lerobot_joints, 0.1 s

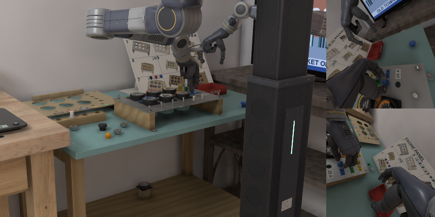R joints 80 80 -86 108 89 -61 -12, 452 -269 173, 0 0 -100, 79 62 0, 62, tips 15 8 124, 24 85 125, 6 85 125, -10 40 66, -21 39 60. L joints 13 82 -105 102 51 -45 48, 392 -114 95, 0 -6 -100, -53 85 -5, 22, tips 15 -29 124, 24 -65 126, 6 -65 125, -10 -40 66, -21 -39 59. Torso joints 574. Base. Camera -924 1022 500, 77 -58 -27, -60 -80 1
{"right_j1.pos": 79.6, "right_j2.pos": 79.8, "right_j3.pos": -85.5, "right_j4.pos": 107.9, "right_j5.pos": 88.8, "right_j6.pos": -60.9, "right_j7.pos": -12.4, "right_grip.pos": 65, "right_thumb_x.pos": 14.8, "right_thumb_y.pos": 8.0, "right_thumb_z.pos": 124.4, "right_index_x.pos": 24.2, "right_index_y.pos": 85.5, "right_index_z.pos": 125.1, "right_middle_x.pos": 6.4, "right_middle_y.pos": 85.1, "right_middle_z.pos": 125.4, "right_ring_x.pos": -10.0, "right_ring_y.pos": 40.4, "right_ring_z.pos": 65.9, "right_little_x.pos": -21.2, "right_little_y.pos": 39.1, "right_little_z.pos": 59.7, "left_j1.pos": 13.1, "left_j2.pos": 82.1, "left_j3.pos": -104.7, "left_j4.pos": 101.8, "left_j5.pos": 51.3, "left_j6.pos": -45.2, "left_j7.pos": 47.7, "left_grip.pos": 22, "left_thumb_x.pos": 15.3, "left_thumb_y.pos": -28.5, "left_thumb_z.pos": 124.1, "left_index_x.pos": 23.6, "left_index_y.pos": -64.9, "left_index_z.pos": 125.6, "left_middle_x.pos": 6.2, "left_middle_y.pos": -65.3, "left_middle_z.pos": 125.5, "left_ring_x.pos": -9.7, "left_ring_y.pos": -40.4, "left_ring_z.pos": 65.8, "left_little_x.pos": -21.3, "left_little_y.pos": -38.7, "left_little_z.pos": 59.3, "t1.pos": 574.5, "forward.pos": 0.0, "left.pos": 0.0, "turn_left.pos": 0.0}

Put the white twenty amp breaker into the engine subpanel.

{"right_j1.pos": 79.6, "right_j2.pos": 79.8, "right_j3.pos": -85.5, "right_j4.pos": 108.0, "right_j5.pos": 88.8, "right_j6.pos": -60.9, "right_j7.pos": -12.3, "right_grip.pos": 65, "right_thumb_x.pos": 14.8, "right_thumb_y.pos": 8.1, "right_thumb_z.pos": 124.4, "right_index_x.pos": 24.1, "right_index_y.pos": 86.1, "right_index_z.pos": 125.1, "right_middle_x.pos": 6.4, "right_middle_y.pos": 85.3, "right_middle_z.pos": 125.4, "right_ring_x.pos": -10.3, "right_ring_y.pos": 41.0, "right_ring_z.pos": 65.4, "right_little_x.pos": -20.8, "right_little_y.pos": 39.2, "right_little_z.pos": 59.8, "left_j1.pos": 15.3, "left_j2.pos": 84.8, "left_j3.pos": -103.0, "left_j4.pos": 104.0, "left_j5.pos": 55.2, "left_j6.pos": -46.0, "left_j7.pos": 45.7, "left_grip.pos": 28, "left_thumb_x.pos": 15.3, "left_thumb_y.pos": -26.0, "left_thumb_z.pos": 124.1, "left_index_x.pos": 23.6, "left_index_y.pos": -68.1, "left_index_z.pos": 125.6, "left_middle_x.pos": 6.2, "left_middle_y.pos": -67.7, "left_middle_z.pos": 125.5, "left_ring_x.pos": -9.8, "left_ring_y.pos": -40.0, "left_ring_z.pos": 66.1, "left_little_x.pos": -20.8, "left_little_y.pos": -38.7, "left_little_z.pos": 59.5, "t1.pos": 574.3, "forward.pos": -0.1, "left.pos": 0.1, "turn_left.pos": 0.0}
